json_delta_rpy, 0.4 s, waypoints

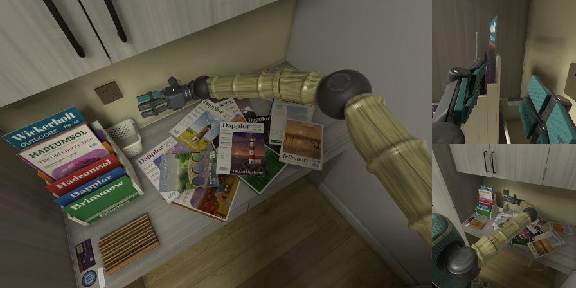R 996 70 309, 12 99 0, 96 -12 -25, 55. Base. Camera 340 66 909, 52 -20 -83, -46 -89 -7

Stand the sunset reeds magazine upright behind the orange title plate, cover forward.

{"arm": {"position": {"x": -22.9, "y": -116.9, "z": -85.5}, "rotation": {"roll": 3.5, "pitch": 17.6, "yaw": -14.7}}}
